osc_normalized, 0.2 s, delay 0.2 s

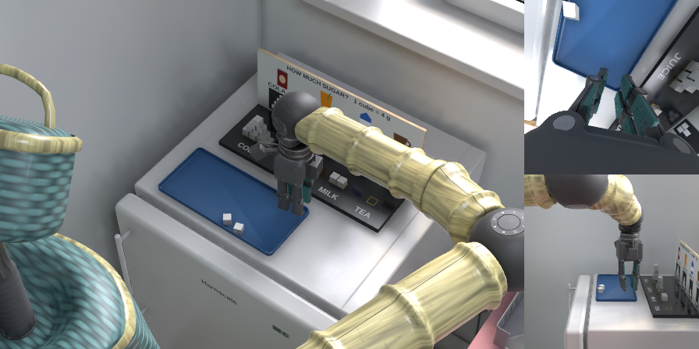R 689 22 908, 0 -1 -100, 99 16 0, 24. Base. Camera -217 -559 2236, 53 38 -76, 59 -81 0

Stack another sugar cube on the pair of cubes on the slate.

[-0.187, 0.098, -0.018, -0.002, -0.004, 0.071, 0.58, 0.000, 0.000, 0.000]
